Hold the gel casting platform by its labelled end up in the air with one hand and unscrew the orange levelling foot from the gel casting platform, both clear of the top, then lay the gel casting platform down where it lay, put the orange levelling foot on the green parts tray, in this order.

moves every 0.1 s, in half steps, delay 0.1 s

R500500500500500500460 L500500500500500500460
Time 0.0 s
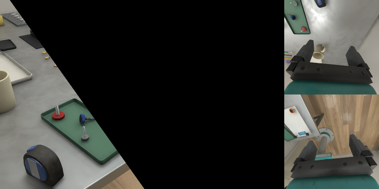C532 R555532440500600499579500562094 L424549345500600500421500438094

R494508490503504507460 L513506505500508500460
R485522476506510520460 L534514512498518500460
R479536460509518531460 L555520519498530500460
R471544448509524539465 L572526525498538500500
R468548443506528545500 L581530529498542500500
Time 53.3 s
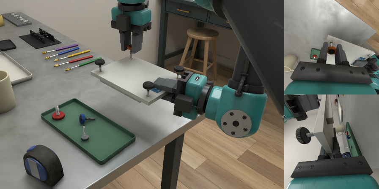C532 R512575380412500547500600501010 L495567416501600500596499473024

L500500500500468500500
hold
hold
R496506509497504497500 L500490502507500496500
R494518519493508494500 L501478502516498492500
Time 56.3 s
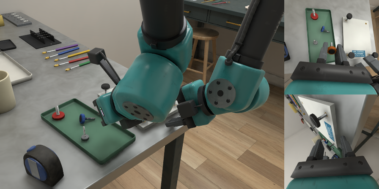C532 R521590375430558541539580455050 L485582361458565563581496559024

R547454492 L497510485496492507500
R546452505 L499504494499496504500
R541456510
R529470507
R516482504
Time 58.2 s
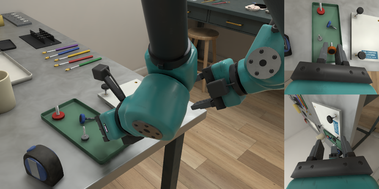C532 R533578376430558541539580455050 L484591359452564560579500562024

L502522500
L500512500500500498500
L500506500
hold
hold
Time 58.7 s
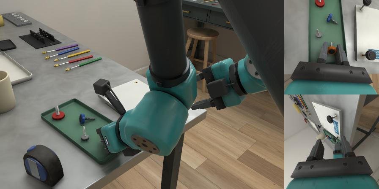C532 R533578376430558541539580455050 L484596359453564560579500562024

L500500500500500500512
hold
hold
hold
L500488500
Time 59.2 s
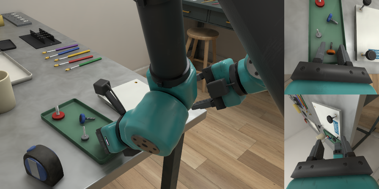C532 R533578376430558541539580455050 L484596359453564560579500562036

L500468500
L503446497
L507430489
L511422486
L512420482
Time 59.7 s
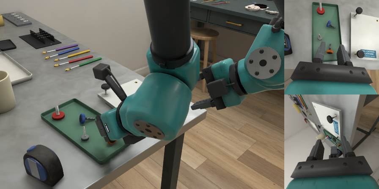C532 R533578376430558541539580455050 L486583358453564560578500562036

L512432484
L509448488
L506470493
L500488498
L500498500
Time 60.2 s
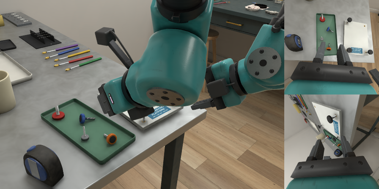C532 R533578376430558541539580455050 L488568355453564560578500562036

hold
hold
hold
hold
hold
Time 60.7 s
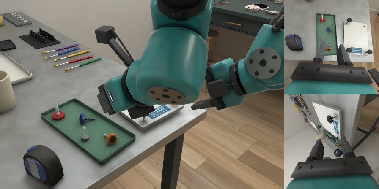C532 R533578376430558541539580455050 L488568355453564560579500562036

hold
hold
hold
hold
hold
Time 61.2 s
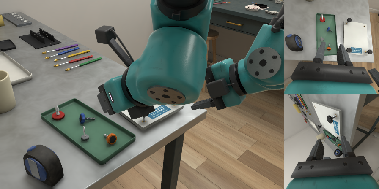C532 R533578376430558541539580455050 L488568355453564560579500562036

done
